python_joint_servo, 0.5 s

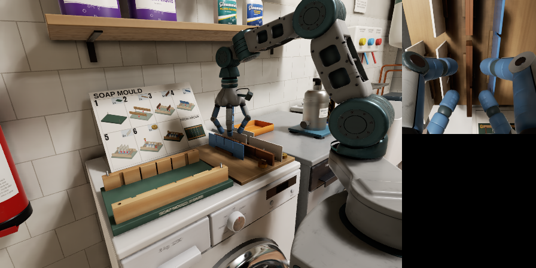R joints 51 -57 18 93 0 69 -34, 558 -87 91, 0 0 -100, 76 65 0, 47, tips 0 -33 157, 33 0 158, 0 33 158, -33 0 158. Torso joints 521. Base. Camera 7 466 327, 76 -57 -30, -61 -79 -7
arm.servo_j([0.890, -0.993, 0.314, 1.619, -0.009, 1.208, -0.597])
arm.gripper.move(0.047)
arm.move_thumb(0.000, -0.033, 0.157)
arm.move_index(0.033, 0.000, 0.158)
arm.move_middle(0.000, 0.033, 0.158)
arm.move_ring(-0.033, 0.000, 0.158)
torso.move(0.521)
base.move(0.000, 0.000, 0.000)

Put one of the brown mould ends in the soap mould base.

arm.servo_j([0.891, -0.997, 0.311, 1.622, -0.004, 1.204, -0.601])
arm.gripper.move(0.037)
arm.move_thumb(0.000, -0.028, 0.157)
arm.move_index(0.028, 0.000, 0.158)
arm.move_middle(0.000, 0.028, 0.158)
arm.move_ring(-0.027, 0.000, 0.158)
